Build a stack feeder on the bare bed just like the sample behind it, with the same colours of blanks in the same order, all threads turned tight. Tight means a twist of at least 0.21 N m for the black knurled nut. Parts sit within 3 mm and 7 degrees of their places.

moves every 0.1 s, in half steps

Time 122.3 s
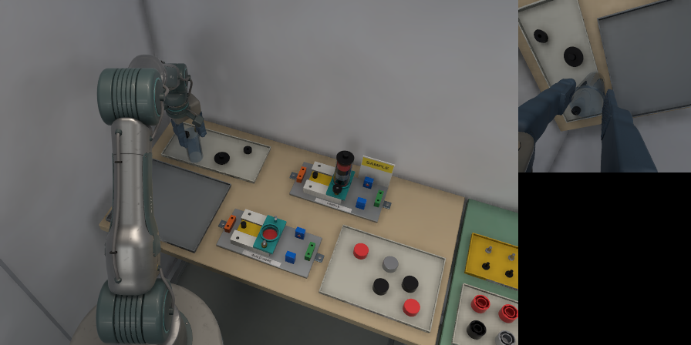C553 R435788491500600501422501438047e434667417

R470494369
R472496369
R472498371
R474502379
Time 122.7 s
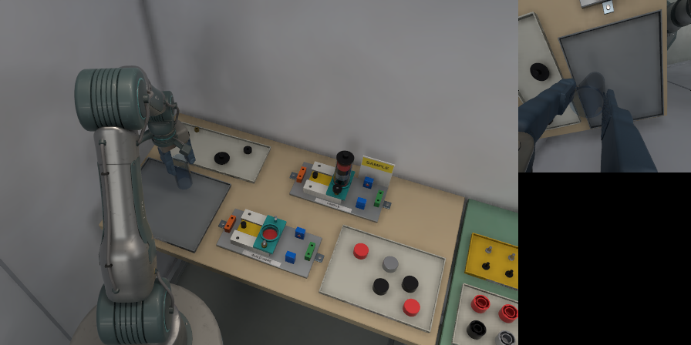C553 R430788469500600501422501438047e431655402

R477508397
R482514420
R490520449
R495522472
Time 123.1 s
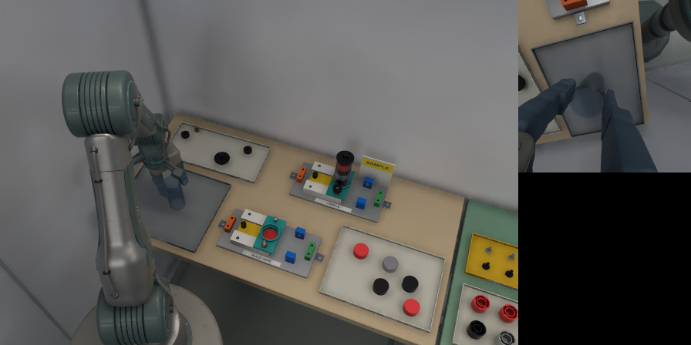C553 R426791452500600500422501438047e429650396

R499516488
hold
hold
hold
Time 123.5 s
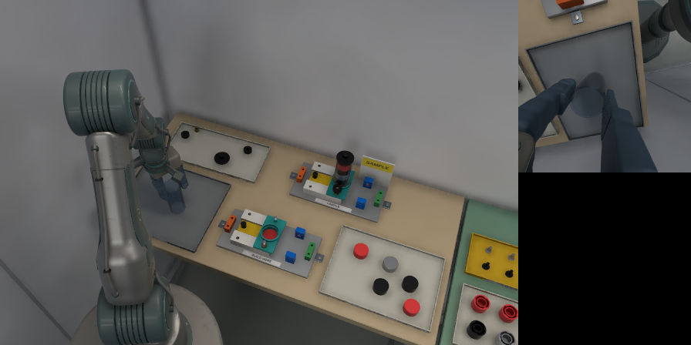C553 R425794451500600500422500438047e429651397

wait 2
R500500498
R500504498
R500508498
R501508498
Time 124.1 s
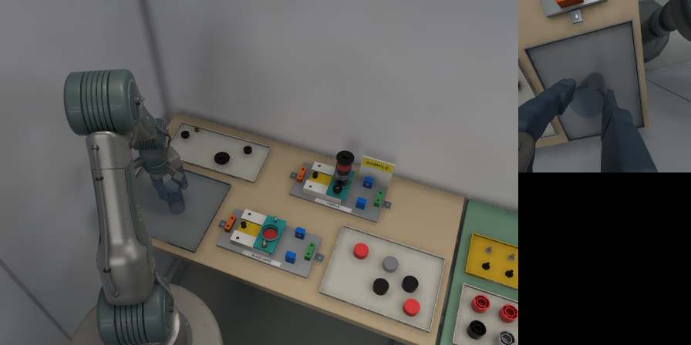C553 R425795451500600500422500438047e429652398

R501508498
R501508498
R500508498
R500508498
